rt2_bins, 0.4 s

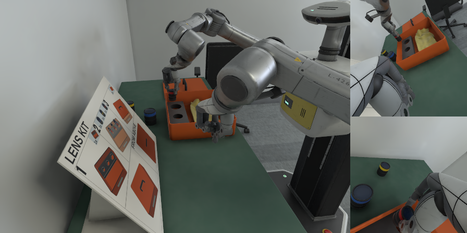R 642 -104 949, 0 0 -100, 56 -83 1, 16, tips 15 27 134, 17 71 135, 7 48 68, -11 46 61. L 561 305 973, 0 0 -100, -25 97 0, 0, tips 23 -48 87, 19 -51 134, 6 -47 81, -11 -44 72. Base. Camera 698 751 1300, -7 -87 -49, -99 10 -3

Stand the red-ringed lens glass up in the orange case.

0 120 200 119 127 127 100 253 128 128 128 128 128 128 128 128 128 128 128 128 128 128 128 128 128 128 255 128 128 128 128 128 128 128 128 128 128 128 128 128 128 128
